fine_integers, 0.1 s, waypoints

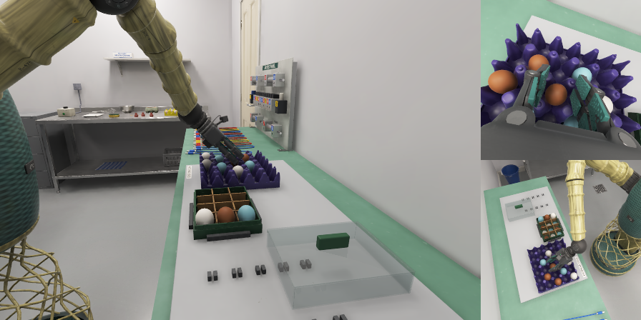R 840 0 85, 69 -14 -71, -21 -98 0, 50. Base. Camera 521 -870 355, 35 89 -30, 93 -36 0
83976,-1,8547,28234,-2973,11566,5014,0,0,0

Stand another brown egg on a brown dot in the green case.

83992,-16,8544,28240,-2971,11562,3614,2,1,0
